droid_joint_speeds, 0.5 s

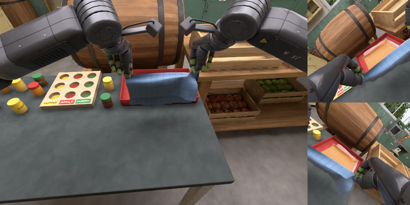R joints 99 45 -74 106 -112 85 -124, 531 -166 220, -1 3 -100, 100 7 -1, 0, tips 15 43 123, 21 56 125, 4 55 125, -13 50 122, -28 52 110. L joints 99 27 -74 102 62 -93 69, 527 56 220, 0 -2 -100, -100 3 0, 0, tips 16 -37 125, 23 -51 126, 5 -48 125, -12 -47 122, -28 -49 109. Torso joints 244. Base. Head -3 42. Camera 119 -5 512, 68 -4 -73, -5 -100 0

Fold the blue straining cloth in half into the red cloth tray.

[0.00, 0.00, 0.00, 0.00, 0.00, 0.00, 0.00, 1.00, 0.000, 0.000, 0.000, 0.000, 0.000, 0.000, 0.000, 0.000, 0.000, 0.000, 0.000, 0.000, 0.000, 0.000, 0.000, 0.00, 0.00, 0.00, 0.00, 0.00, 0.00, 0.00, 1.00, 0.000, 0.000, 0.000, 0.000, 0.000, 0.000, 0.000, 0.000, 0.000, 0.000, 0.000, 0.000, 0.000, 0.000, 0.000, 0.000, 0.000, 0.000, 0.000, 0.00, 0.00]
